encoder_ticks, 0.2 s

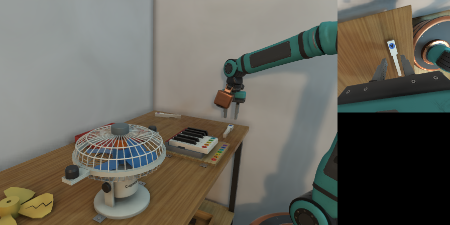R joints 41 -14 122 0 72 -122, 396 -285 74, 0 1 -100, -99 15 0, 38. Camera 344 803 373, 30 -91 -27, -95 -32 2
2510,1893,3436,2053,2863,655,38

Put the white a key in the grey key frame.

2516,1899,3443,2048,2850,630,38
